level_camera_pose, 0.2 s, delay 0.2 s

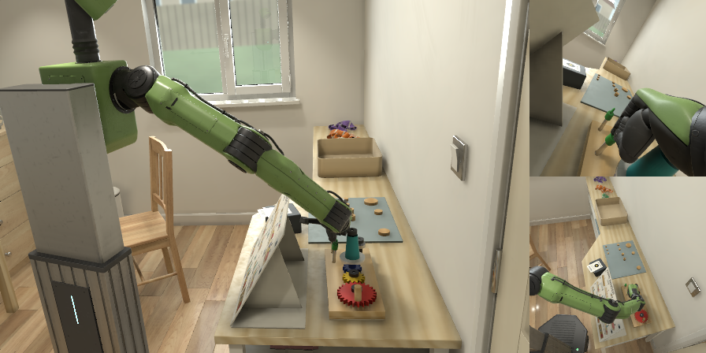R 170 629 1211, 1 95 32, 32 -30 90, 0, tips 21 44 80, 17 46 124, 6 43 75, -10 40 67. Base. Camera 737, -2 32 95, 100 6 0
R543657553501595532532470590000t500500500i500500500m500500500r500500500 B500500500

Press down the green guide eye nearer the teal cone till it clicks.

R543658553502595532534470589000i499502501m500501501
